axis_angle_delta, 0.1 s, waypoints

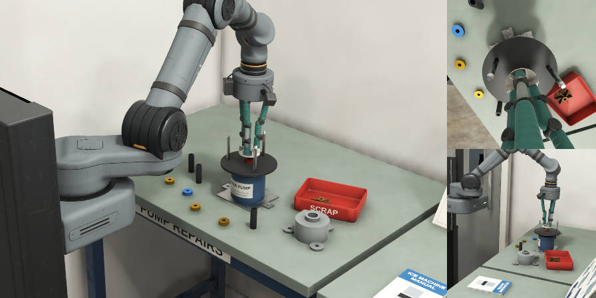R 586 12 142, -1 1 -100, 92 39 0, 19. Base. Camera -686 -1116 912, 66 63 -42, 70 -72 2

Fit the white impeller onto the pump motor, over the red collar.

position: -0.1 0.0 0.0; rotation: -0.24 -0.30 -0.92 0.5; gripper: 1.1
base: 0.0 -0.1 0.0
